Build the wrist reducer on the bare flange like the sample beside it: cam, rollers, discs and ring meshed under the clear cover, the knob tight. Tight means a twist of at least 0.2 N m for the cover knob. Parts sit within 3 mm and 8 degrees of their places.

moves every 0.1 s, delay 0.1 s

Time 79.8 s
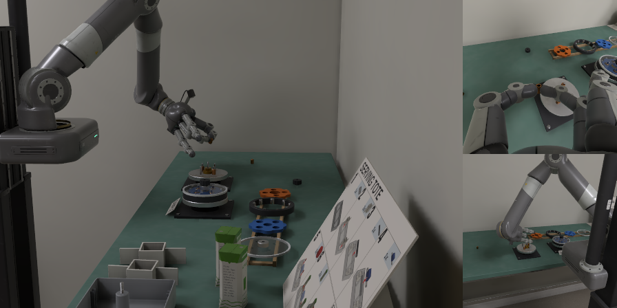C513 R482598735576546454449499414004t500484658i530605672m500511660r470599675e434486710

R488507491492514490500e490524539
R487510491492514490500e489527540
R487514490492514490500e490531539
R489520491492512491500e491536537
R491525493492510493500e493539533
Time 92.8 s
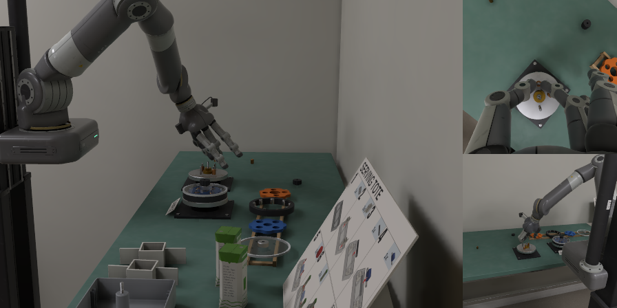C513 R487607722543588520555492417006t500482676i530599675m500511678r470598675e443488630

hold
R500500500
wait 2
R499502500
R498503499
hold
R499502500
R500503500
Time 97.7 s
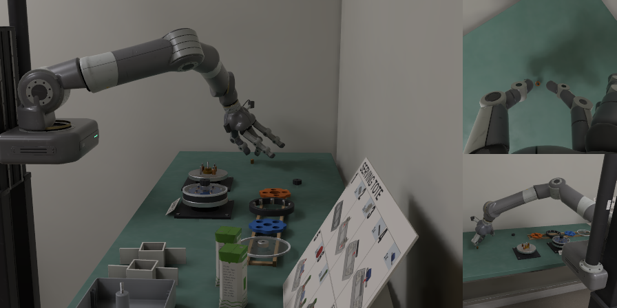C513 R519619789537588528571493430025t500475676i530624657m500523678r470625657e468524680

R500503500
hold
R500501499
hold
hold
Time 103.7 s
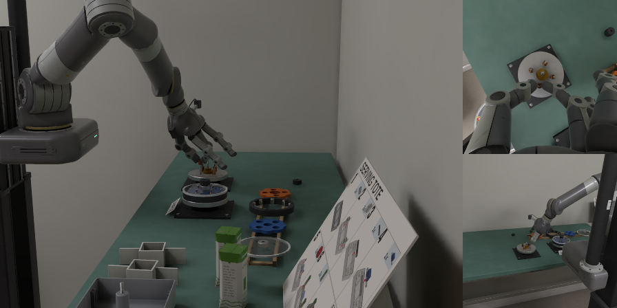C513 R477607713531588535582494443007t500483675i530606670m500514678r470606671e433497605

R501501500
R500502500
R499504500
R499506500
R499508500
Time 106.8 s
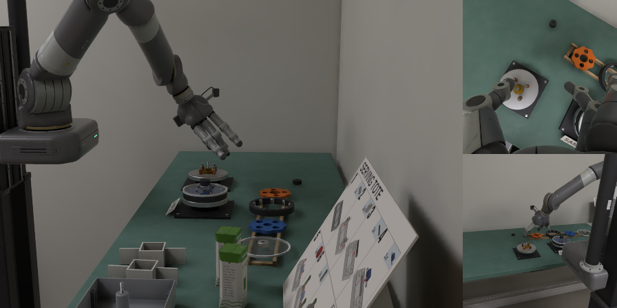C513 R491597705552584514532495406099t500438676i530624657m500560678r470622659e430482618

R513502492500519497500e509494521
R512502492500519498500e509494523
R513502492500519498500e510494524
R513503492500518497500e511496524
R513504492500518497500e512499524
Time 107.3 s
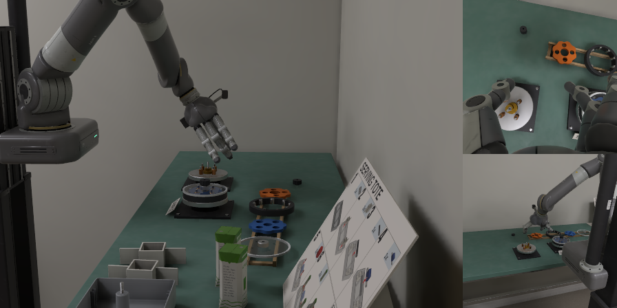C513 R498598700557582496500496400099t500438676i530624657m500560678r470622659e434480628

R513504492500519498500e513501524
R514504492499519498500e514503524
R514505492499519497500
R514506492499519497500
R514506493499518498500
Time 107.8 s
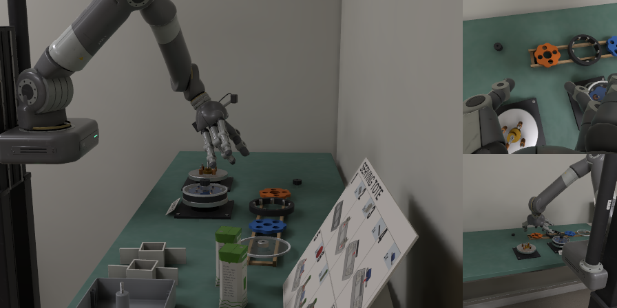C513 R507601695555579473460497408099t500438676i530624657m500560678r470622659e442482643

R515506493499518498500e515510520
R515506492499519498500e516512520
R515507492499519498500e515513521
R515508493498518498500e515514521
R515508492498518498500e514515521
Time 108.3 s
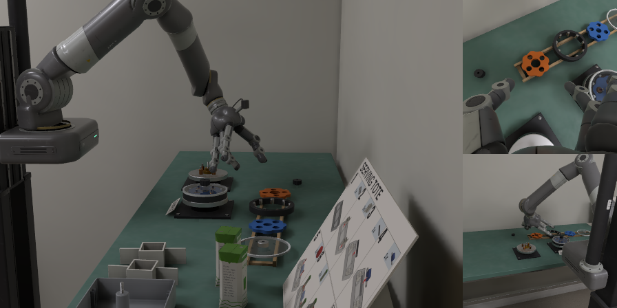C513 R515605690544577454430497429099t500438676i530624657m500560678r470622659e451488654

R515508492498519498500e514516520
R515508492498519498500e514518519
R516509492498518498500e514519518
R516509492498518498500e513520518
R515509492498519498500e513522518
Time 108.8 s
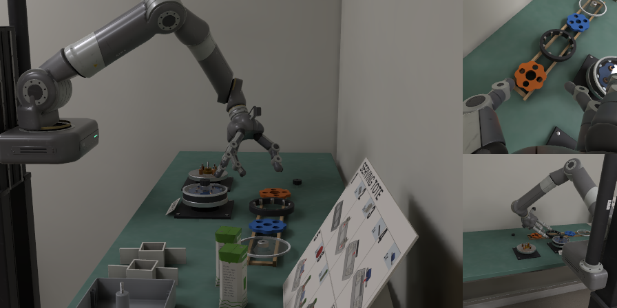C513 R523610685527574438409498459099t500438676i530624657m500560678r470622659e458498665

R515510492498518498500
R515510492498517499500
R514510492498515499500
R511509494498512499500
R508508496499509499500
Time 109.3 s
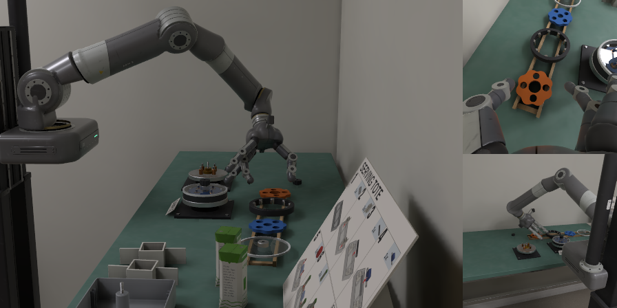C513 R530615681507571430401499489099t500438676i530624657m500560678r470622659e465512673

R504507497
R501506499500501500500
R499503500
R499502500
hold
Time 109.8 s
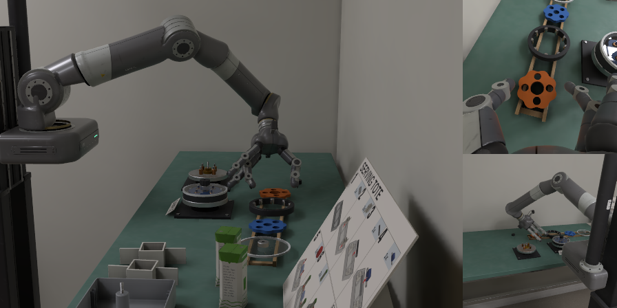C513 R531618680504571429400499493099t500438676i530624657m500560678r470622659e466515675

hold
hold
R501503500
R502507500500499499500
R502509500
R501508500
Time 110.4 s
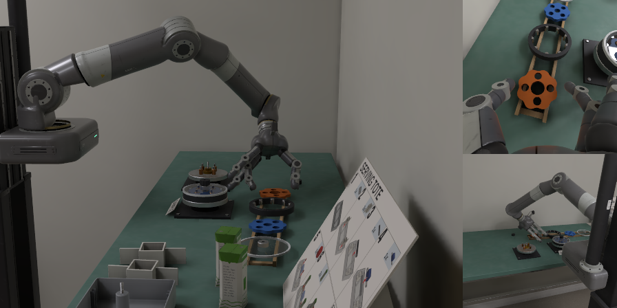C513 R532620680505571429400500493099t500438676i530624657m500560678r470622659e466516675

R500507500
R500506500
R500504500
R500502500
hold
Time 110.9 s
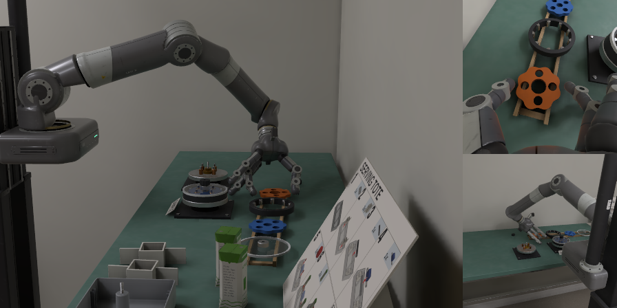C513 R532623680505571429400500493099t500438676i530624657m500560678r470622659e467518675

hold
hold
Rt500505500m500495500r500503497
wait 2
Rm500495500r500503497
Rm500495500
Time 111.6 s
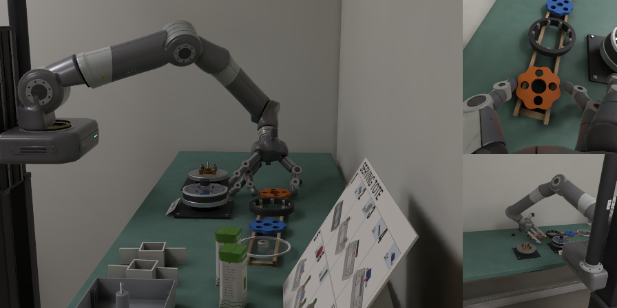C513 R532623680505571429400500492090t500442676i530624657m500556678r470621660e467518675

Rt500502500m500495500
Rt500503500m500495500
Rt500503500m500495500
Rt500504500m500495500
Rt500500499m500499500
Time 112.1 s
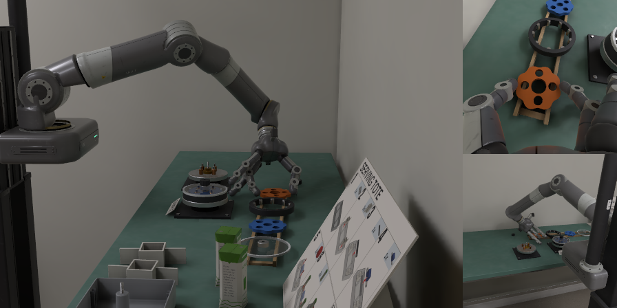C513 R532623680505571429400500492081t500444676i530624657m500549678r470621661e467518675

Rt500503500i500499501m500495500r500503497
Rt500507500i500494505m500489499r500499500
Rt500510500i500493506m500486498r500495504
Ri500492506r500494505
R499497500t500511499i500492506m500485498r500495504e500499498
R499491501i500492506r500496503e499496496
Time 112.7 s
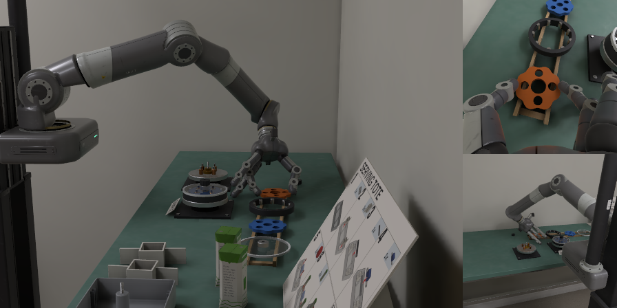C513 R532623680505571429400500493078t500446676i530615665m500547678r470613667e467518675

R494484504500498500500i500492505r500496502
R485480510500495500500i500492505r500497502
R475479518500492500500i500492505r500498501
R467480525500489500500i500492505r500495503
R462482528500487500500i500491504r500496502e484469504
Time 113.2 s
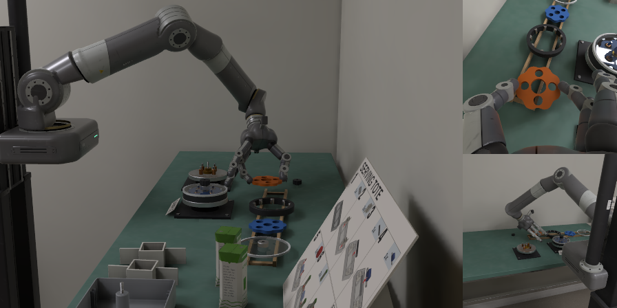C513 R522613688515571431402501480078t500446676i530603673m500547678r470607671e461504675

R459484529499486501500i500494503r500496502e484472505
R459486529499486501500i500495502r500496502e483475508
R459488531500486501500r500496502e483478510
R458491531500487501500r500496502e484481511
R458492530500487500500e485484513
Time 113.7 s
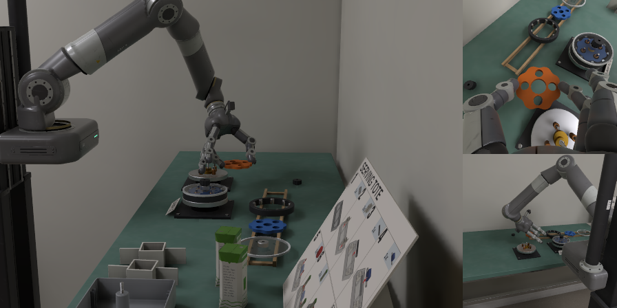C513 R499605705533571437412500453078t500446676i530595676m500547678r470600674e451490679

R460496529500487500500r500497501e487487514
R463499527500487501500e490492515
R470504522500490501500r500497501e494498514
R480510515500494501500
R489511508500496501500
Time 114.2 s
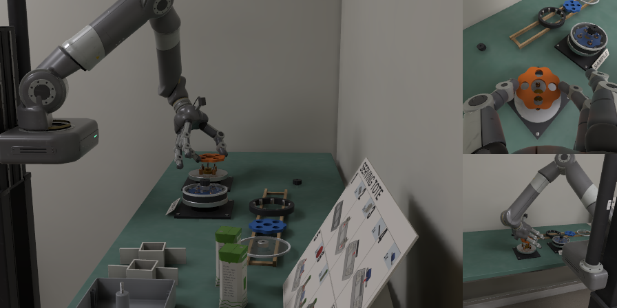C513 R481606718546570446423500436078t500447676i530595676m500547678r470596676e447487687

R496508503
R499504500500500500500
R500502499
R500502499
hold
